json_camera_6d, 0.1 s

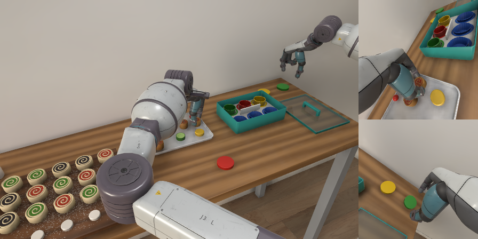R 529 -231 1267, 5 81 58, -47 -49 73, 41, tips 22 15 153, 21 101 155, 9 54 92. L 73 -6 1110, 5 82 58, -37 55 -75, 19, tips 21 -28 153, 23 -81 155, 9 -55 87. Camera 676, -5 -81 -58
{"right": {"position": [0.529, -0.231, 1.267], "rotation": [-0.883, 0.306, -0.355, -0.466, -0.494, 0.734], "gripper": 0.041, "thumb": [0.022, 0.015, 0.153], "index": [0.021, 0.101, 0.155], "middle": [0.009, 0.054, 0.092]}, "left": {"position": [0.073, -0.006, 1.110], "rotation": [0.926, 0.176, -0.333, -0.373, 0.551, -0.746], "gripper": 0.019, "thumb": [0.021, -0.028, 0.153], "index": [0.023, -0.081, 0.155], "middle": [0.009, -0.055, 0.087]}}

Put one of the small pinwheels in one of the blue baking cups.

{"right": {"position": [0.529, -0.231, 1.267], "rotation": [-0.883, 0.306, -0.355, -0.466, -0.494, 0.734], "gripper": 0.041, "thumb": [0.022, 0.016, 0.153], "index": [0.021, 0.100, 0.155], "middle": [0.009, 0.054, 0.093]}, "left": {"position": [0.073, -0.019, 1.101], "rotation": [0.926, 0.176, -0.333, -0.373, 0.552, -0.746], "gripper": 0.004, "thumb": [0.022, -0.033, 0.152], "index": [0.023, -0.075, 0.154], "middle": [0.009, -0.054, 0.085]}}
